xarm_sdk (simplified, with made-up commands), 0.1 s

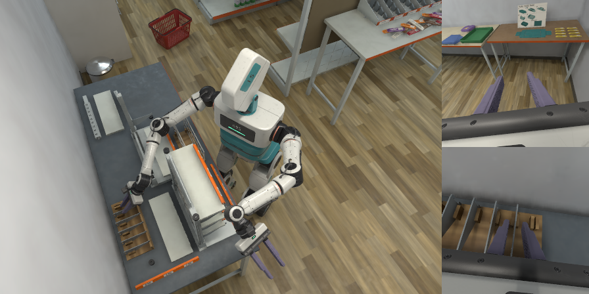R 721 -353 79, 53 -31 -79, -51 -86 0, 29. L 639 482 483, 21 86 -47, 97 -24 0, 54. Base. Camera 955 466 1709, -44 -31 -84, -56 83 -1
right.set_servo_cartesian([720.5, -352.6, 78.7, -179.9, -38.0, -30.9])
right.set_gripper_position(193)
left.set_servo_cartesian([639.3, 482.1, 482.6, 180.0, -62.0, 76.3])
left.set_gripper_position(357)
base.move(0.0, 0.0, 0.0)

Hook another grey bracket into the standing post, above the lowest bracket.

right.set_servo_cartesian([720.5, -352.6, 58.7, -180.0, -38.2, -30.7])
left.set_servo_cartesian([639.0, 482.1, 482.5, 179.8, -62.0, 76.3])
